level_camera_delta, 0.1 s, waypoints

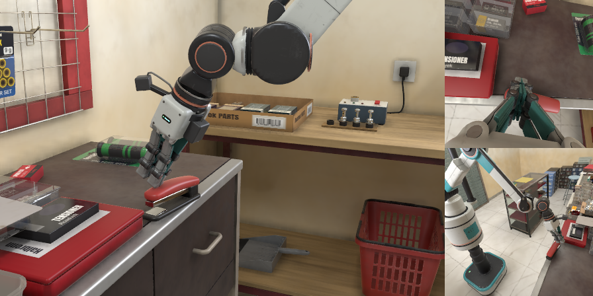R -122 272 821, -44 87 24, 49 0 87, 0. Camera 1261, 0 27 96, 100 -1 0

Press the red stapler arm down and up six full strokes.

R500510500500500501500
